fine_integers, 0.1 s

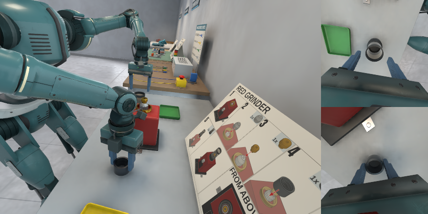R 477 -204 27, 1 1 -100, 99 -16 1, 49. L 402 198 127, 1 0 -100, -100 -6 -1, 77. Base. Camera 624 -562 408, -12 89 -43, 98 19 11
47715,-20437,2677,23905,20330,201,4922,40190,19789,12743,-22779,21535,-112,7688,0,0,0

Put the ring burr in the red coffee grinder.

47715,-20437,3977,23903,20331,205,3931,40187,19787,12743,-22788,21522,-136,7688,-11,13,0
